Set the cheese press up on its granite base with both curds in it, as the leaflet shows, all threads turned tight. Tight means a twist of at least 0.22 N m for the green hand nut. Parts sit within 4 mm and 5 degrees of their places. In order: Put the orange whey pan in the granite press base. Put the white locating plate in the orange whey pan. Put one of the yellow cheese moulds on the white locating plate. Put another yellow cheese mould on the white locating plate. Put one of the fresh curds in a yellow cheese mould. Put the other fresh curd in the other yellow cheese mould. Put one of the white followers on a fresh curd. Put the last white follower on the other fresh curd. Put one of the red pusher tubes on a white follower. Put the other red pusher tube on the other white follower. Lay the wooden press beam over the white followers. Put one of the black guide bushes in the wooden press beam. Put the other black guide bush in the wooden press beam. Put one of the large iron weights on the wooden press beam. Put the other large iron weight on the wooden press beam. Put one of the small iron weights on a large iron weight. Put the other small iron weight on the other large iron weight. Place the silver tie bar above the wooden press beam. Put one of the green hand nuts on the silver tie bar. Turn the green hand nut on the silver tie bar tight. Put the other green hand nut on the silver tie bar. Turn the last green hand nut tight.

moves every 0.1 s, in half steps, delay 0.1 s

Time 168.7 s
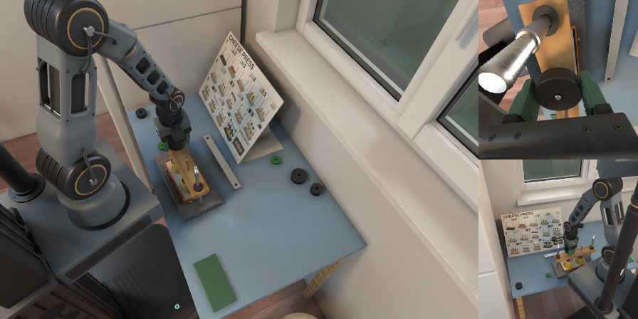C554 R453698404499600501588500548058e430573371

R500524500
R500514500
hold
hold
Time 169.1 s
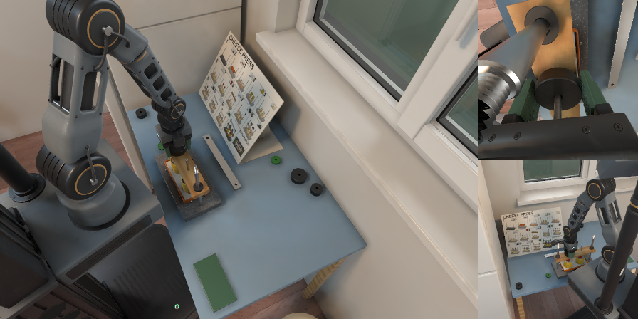C554 R453705404499600501588500548058e434577376

hold
R500500500500500500520
hold
hold
hold
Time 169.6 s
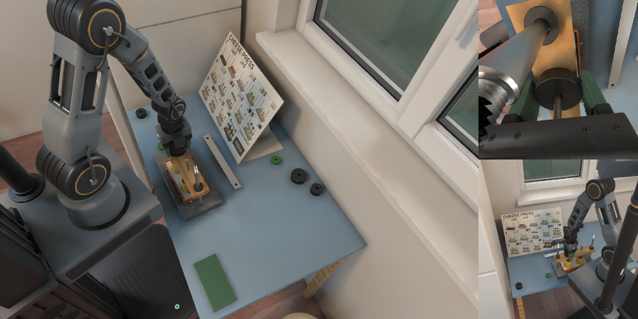C554 R453705404499600501588500548065e434577376

hold
hold
R501496498
R501478498
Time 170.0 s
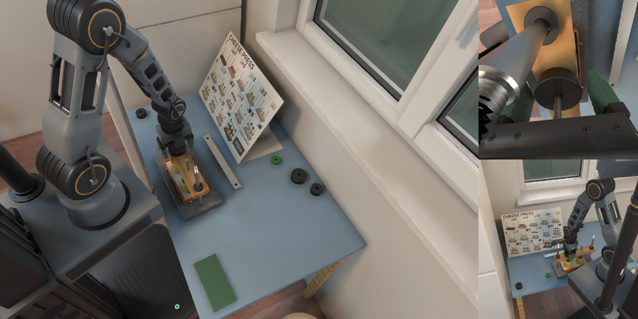C554 R453705404499600501588500548078e434577376

R501456498
R509434496497498498500
R526426494495496497500
R557442489493494496500
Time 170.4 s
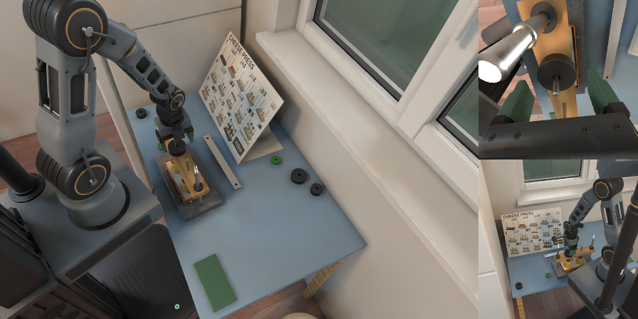C554 R456692403500600500587500550078e427571366

R587468485491492495500
R604496483490492494500
R610516484488492493500
R610530484486490492500
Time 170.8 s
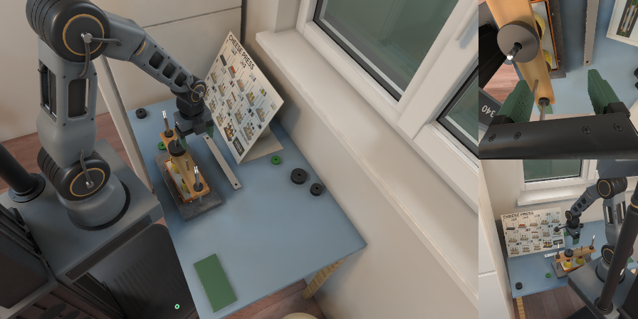C554 R473689400504600494584500554078e431572365

R609536486487490490500
R607542490490490490500
R606544491490490490500
R605546493490490490500
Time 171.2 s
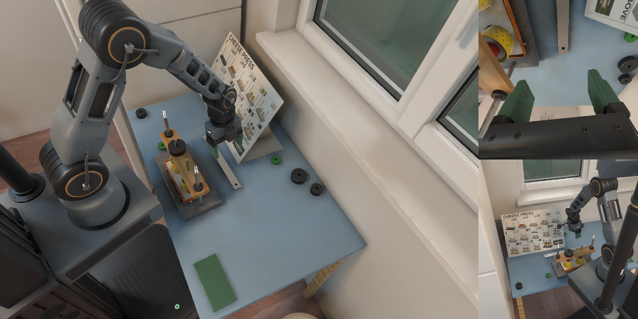C554 R499698398511598485580500561078e450583373

R604548495490490490500
R606550496490490490500
R603550497490490490500
R602552498492490491500
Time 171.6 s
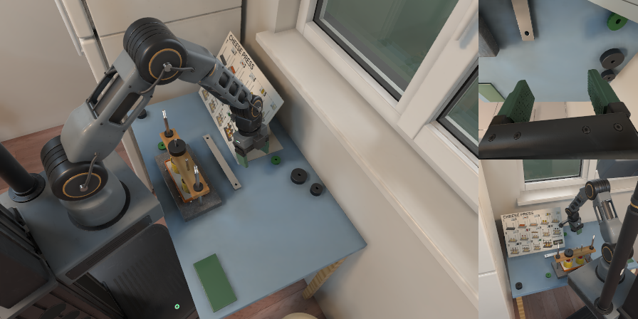C554 R521708397518596479575500566078e463596377

R603554501492492491500
R603554501494494494500
R600556502498496496500
R597554504499498497500
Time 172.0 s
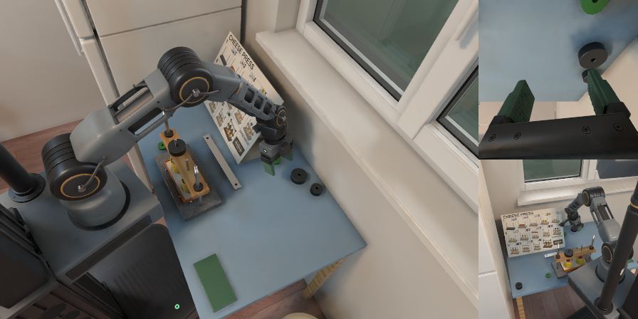C554 R540718397522594476572501569078e472610379

R593552507
R576544509
R553532505
R528516504
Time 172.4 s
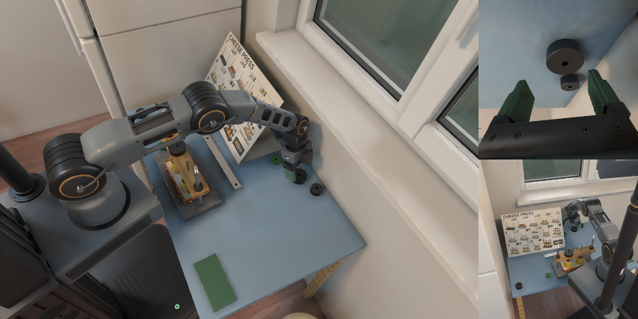C554 R558728398523594475572501569078e481636379

hold
hold
R500502500
R500504500
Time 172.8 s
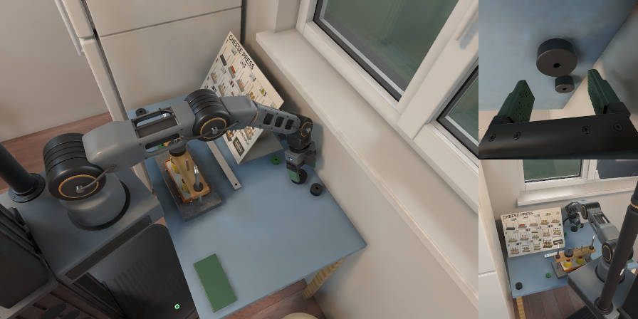C554 R559729398524594476572500570078e482638379

R502514501
R503526502
R502536501
R500538500
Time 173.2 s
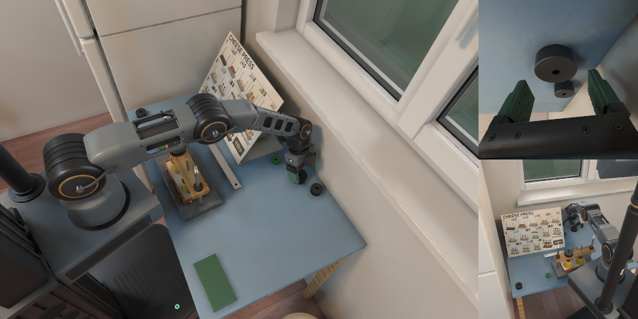C554 R560734399524594476572500570078e482643379

R500530500
R500522500
R500512500
hold
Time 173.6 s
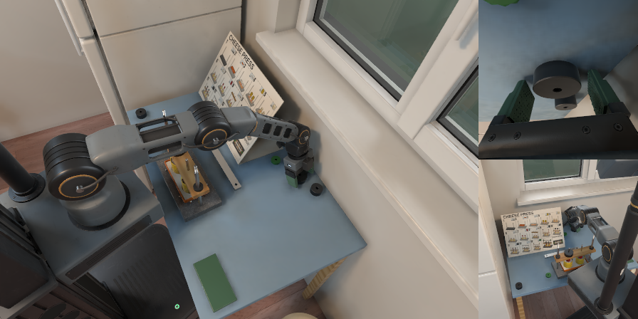C554 R560739398524594476572500570078e482648379

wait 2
R500500500500500500460
R500500500500500500460
R500500500500500500460
hold
R500500500500500500460
R500500500500500500460
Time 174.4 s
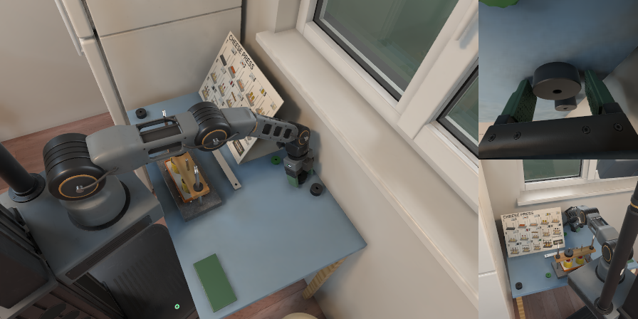C554 R560739399524594476572500570066e482648379

R500500500500500500460
R500500500500500500490
R498490499500500500490
R494470499500500500490
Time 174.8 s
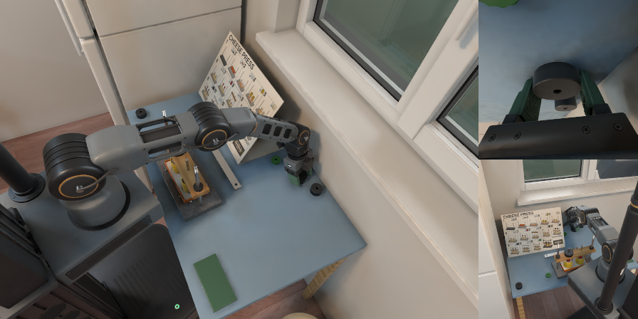C554 R560739399524594476572500570055e482648379

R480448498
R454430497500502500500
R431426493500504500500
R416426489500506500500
